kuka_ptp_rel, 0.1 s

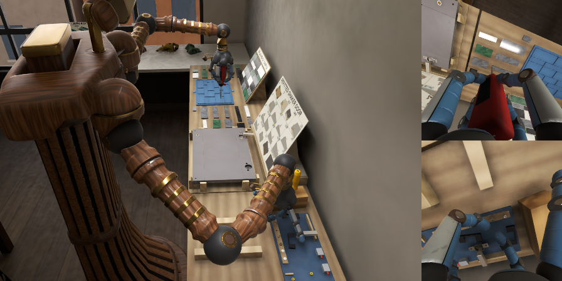R joints 57 61 -92 105 62 -95 29, 638 -262 56, 0 0 -100, 95 32 0, 17, tips 0 -18 163, 146 0 157, 0 18 163, -146 0 158. L joints 79 102 -99 89 102 -82 -26, 619 644 281, -2 -1 -100, -83 56 1, 35, tips 0 29 177, 30 -3 177, 2 -26 176, -25 -2 176. Torso joints 401. Base. Camera 181 -1121 1097, 17 80 -57, 98 -21 -1

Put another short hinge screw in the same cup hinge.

R: PTP_REL {A1 -0.19, A2 -0.03, A3 0.03, A4 -0.31, A5 -0.05, A6 0.11, A7 -0.10}
R: GRIP(17.4)
L: GRIP(20.6)
